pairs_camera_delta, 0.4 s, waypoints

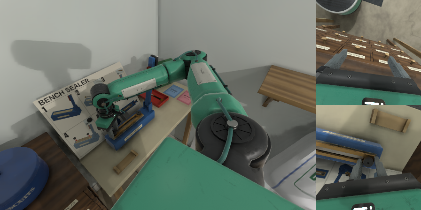R -201 121 663, 0 73 68, -25 66 -71, 33. L -514 516 144, 0 73 68, -56 56 -61, 110. Base. Head -56 43. Camera 628, 1 -73 -68

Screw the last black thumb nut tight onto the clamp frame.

R: position x=+0 y=+1 z=+0 rotation rx=+0.3 ry=-3.6 rz=-3.4 grip=-14 | L: position x=+0 y=+0 z=+0 rotation rx=+0.0 ry=+0.0 rz=-0.1 | base forward=+0 left=+0 turn_left=+0.0 | head pan=+0.1 tilt=+0.0
